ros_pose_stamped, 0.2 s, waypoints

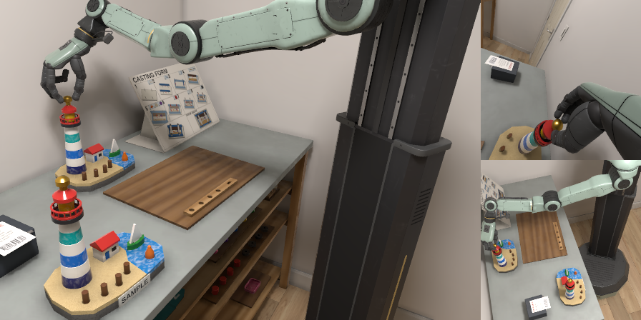R 489 -658 276, 0 -1 -100, 100 -4 0, 24, tips 19 34 148, 31 77 150, 8 77 149, -13 48 80. Base. Camera 692 549 634, -51 -74 -43, -84 54 6
pose: {position: {x: 0.4890, y: -0.6579, z: 0.2761}, orientation: {x: 0.720, y: 0.694, z: -0.002, w: 0.003}}
gripper: {position: 0.0241}
thumb: {thumb_x: 0.0191, thumb_y: 0.0342, thumb_z: 0.1482}
index: {index_x: 0.0310, index_y: 0.0774, index_z: 0.1496}
middle: {middle_x: 0.0085, middle_y: 0.0775, middle_z: 0.1495}
ring: {ring_x: -0.0134, ring_y: 0.0483, ring_z: 0.0798}
base: {forward: 0.0000, left: 0.0000, turn_left: 0.000}

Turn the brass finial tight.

pose: {position: {x: 0.4892, y: -0.6564, z: 0.2760}, orientation: {x: 0.747, y: 0.665, z: 0.000, w: 0.001}}
gripper: {position: 0.0185}
thumb: {thumb_x: 0.0191, thumb_y: 0.0371, thumb_z: 0.1482}
index: {index_x: 0.0310, index_y: 0.0735, index_z: 0.1496}
middle: {middle_x: 0.0085, middle_y: 0.0736, middle_z: 0.1495}
ring: {ring_x: -0.0134, ring_y: 0.0482, ring_z: 0.0793}
base: {forward: -0.0001, left: 0.0000, turn_left: 0.000}
